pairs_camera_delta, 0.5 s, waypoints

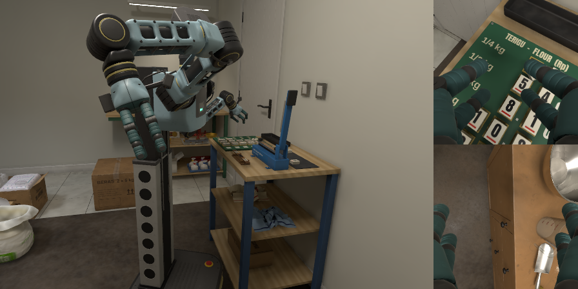R -127 8 512, 35 94 5, 23 -3 -97, 112, tips 19 -66 131, 19 66 131, -19 66 131, -19 -66 131. L 163 -165 1751, 48 54 69, 73 20 -66, 35, tips 19 26 131, 19 -26 131, -19 -25 131, -19 25 131. Base. Camera 468, 2 -96 -27

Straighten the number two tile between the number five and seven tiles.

R: position x=+0 y=+0 z=+0 rotation rx=-0.1 ry=+0.0 rz=+0.0 | L: position x=+93 y=+62 z=+28 rotation rx=+3.3 ry=-13.6 rz=-6.0 grip=+1 thumb thumb_x=+0 thumb_y=+1 thumb_z=+0 index index_x=+0 index_y=+0 index_z=+0 middle middle_x=+0 middle_y=-2 middle_z=+0 ring ring_x=+0 ring_y=+0 ring_z=-1 | base forward=+0 left=+0 turn_left=+0.0
